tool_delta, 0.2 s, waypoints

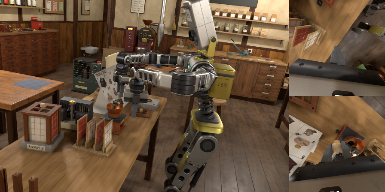R -92 468 1340, -1 100 0, 48 0 -88, 28. L 2 472 1068, 0 100 0, 100 0 9, 0. Base. Camera 663, 4 33 94, 99 -11 0

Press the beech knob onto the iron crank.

R500500495499501499490 L500500499500500500501 B500500500
